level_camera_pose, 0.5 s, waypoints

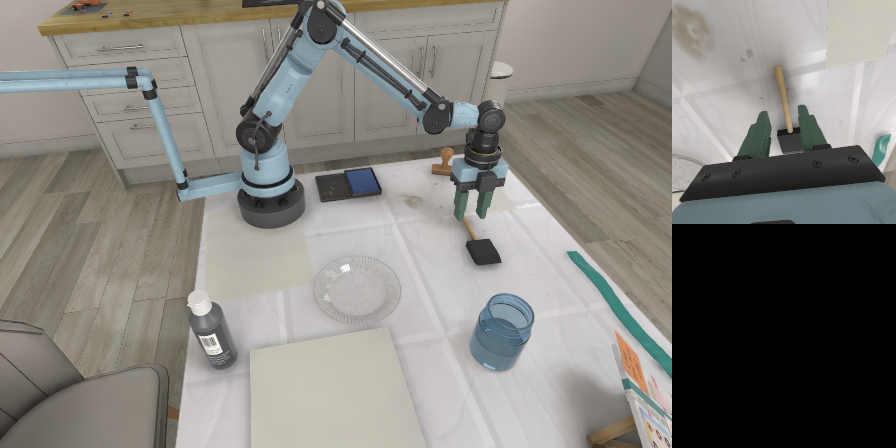R 276 543 635, 1 100 -9, 99 0 13, 39. Camera 590, -2 67 74, 100 3 0
R569636409501600491599500513039

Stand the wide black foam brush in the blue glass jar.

R569643409501600491599500512000
